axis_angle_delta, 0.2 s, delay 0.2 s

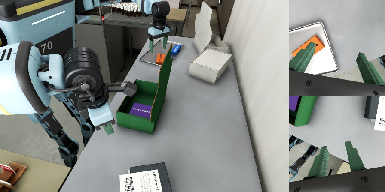R 532 -265 202, 0 19 -98, 71 -69 -14, 34. L 464 375 135, 0 0 -100, -55 -84 0, 82. Base. Camera 756 -536 600, -29 70 -65, 92 39 1

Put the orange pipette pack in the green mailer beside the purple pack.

right position: 0.0 0.0 0.0
left position: -1.3 7.4 -0.6; rotation: 0.01 0.00 -1.00 32.0; gripper: 7.6
base: 0.0 0.0 0.0
